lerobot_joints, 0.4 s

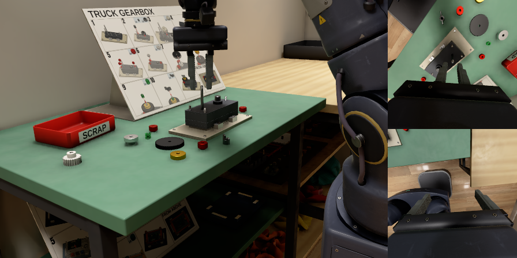R joints -16 -18 -4 108 -21 94 12, 266 -276 217, 0 0 -100, 0 -100 0, 110. L joints -29 34 -4 83 -17 72 -16, 479 55 102, 0 0 -100, 74 67 0, 24. Torso joints 395. Camera -22 703 263, 60 -74 -31, -78 -62 -3
{"right_j1.pos": -16.1, "right_j2.pos": -17.8, "right_j3.pos": -3.9, "right_j4.pos": 107.9, "right_j5.pos": -20.8, "right_j6.pos": 94.1, "right_j7.pos": 11.7, "right_grip.pos": 100, "left_j1.pos": -28.7, "left_j2.pos": 34.0, "left_j3.pos": -3.7, "left_j4.pos": 83.5, "left_j5.pos": -17.0, "left_j6.pos": 72.3, "left_j7.pos": -15.7, "left_grip.pos": 21, "t1.pos": 395.4}

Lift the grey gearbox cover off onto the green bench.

{"right_j1.pos": -16.0, "right_j2.pos": -17.8, "right_j3.pos": -3.9, "right_j4.pos": 108.0, "right_j5.pos": -20.8, "right_j6.pos": 94.1, "right_j7.pos": 11.7, "right_grip.pos": 100, "left_j1.pos": -23.4, "left_j2.pos": 35.7, "left_j3.pos": 4.6, "left_j4.pos": 88.6, "left_j5.pos": -22.6, "left_j6.pos": 67.0, "left_j7.pos": -48.8, "left_grip.pos": 21, "t1.pos": 395.4}
